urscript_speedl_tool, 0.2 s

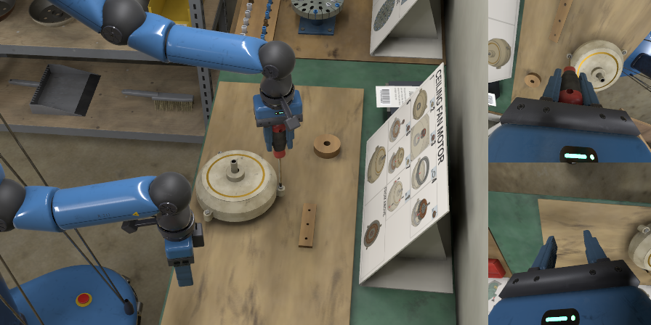R -191 1297 932, 0 100 0, -11 0 99, 52. L 3 1238 1207, 0 100 -1, -99 0 -12, 33. Base. Camera 1436, -4 73 68, 100 6 0

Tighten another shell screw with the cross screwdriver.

speedl(in_tool([0.000, 0.000, 0.000, 0.00, 0.00, 0.00]), a=5) # right
rq_move(113) # right
speedl(in_tool([-0.002, 0.001, 0.014, 0.00, 0.00, 0.54]), a=5) # left
rq_move(255) # left
set_base([0.000, 0.000, 0.00])
